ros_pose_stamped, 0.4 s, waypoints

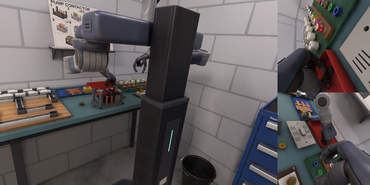R 402 -305 183, 0 0 -100, 81 58 0, 36, tips 15 21 124, 24 72 125, 7 73 126, -10 40 66, -22 39 60. L 627 -181 19, 46 -4 -89, 1 100 -3, 12, tips 14 -29 124, 16 -66 125, 7 -44 67, -10 -40 59, -22 -40 53. Base. Camera -472 450 390, 71 -63 -31, -63 -77 9
right_pose: {position: {x: 0.4017, y: -0.3052, z: 0.1828}, orientation: {x: -0.456, y: -0.890, z: -0.002, w: 0.000}}
right_gripper: {position: 0.0362}
right_thumb: {thumb_x: 0.0147, thumb_y: 0.0215, thumb_z: 0.1244}
right_index: {index_x: 0.0240, index_y: 0.0725, index_z: 0.1252}
right_middle: {middle_x: 0.0067, middle_y: 0.0728, middle_z: 0.1258}
right_ring: {ring_x: -0.0102, ring_y: 0.0405, ring_z: 0.0663}
right_little: {little_x: -0.0216, little_y: 0.0387, little_z: 0.0598}
left_pose: {position: {x: 0.6274, y: -0.1806, z: 0.0188}, orientation: {x: 0.003, y: 0.971, z: -0.018, w: 0.237}}
left_gripper: {position: 0.0118}
left_thumb: {thumb_x: 0.0142, thumb_y: -0.0285, thumb_z: 0.1240}
left_index: {index_x: 0.0156, index_y: -0.0664, index_z: 0.1248}
left_middle: {middle_x: 0.0066, middle_y: -0.0443, middle_z: 0.0671}
left_ring: {ring_x: -0.0098, ring_y: -0.0405, ring_z: 0.0594}
left_little: {little_x: -0.0221, little_y: -0.0402, little_z: 0.0533}
base: {forward: 0.0000, left: 0.0000, turn_left: 0.000}

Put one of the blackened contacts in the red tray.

right_pose: {position: {x: 0.4019, y: -0.3053, z: 0.1827}, orientation: {x: -0.456, y: -0.890, z: -0.002, w: 0.000}}
right_thumb: {thumb_x: 0.0149, thumb_y: 0.0208, thumb_z: 0.1243}
right_ring: {ring_x: -0.0103, ring_y: 0.0406, ring_z: 0.0664}
right_little: {little_x: -0.0213, little_y: 0.0386, little_z: 0.0599}
left_pose: {position: {x: 0.6253, y: -0.1793, z: 0.0707}, orientation: {x: 0.003, y: 0.971, z: -0.018, w: 0.237}}
left_gripper: {position: 0.0134}
left_thumb: {thumb_x: 0.0149, thumb_y: -0.0273, thumb_z: 0.1246}
left_index: {index_x: 0.0147, index_y: -0.0653, index_z: 0.1254}
left_middle: {middle_x: 0.0066, middle_y: -0.0454, middle_z: 0.0708}
left_ring: {ring_x: -0.0098, ring_y: -0.0403, ring_z: 0.0642}
left_little: {little_x: -0.0214, little_y: -0.0396, little_z: 0.0579}
base: {forward: -0.0001, left: 0.0000, turn_left: 0.000}
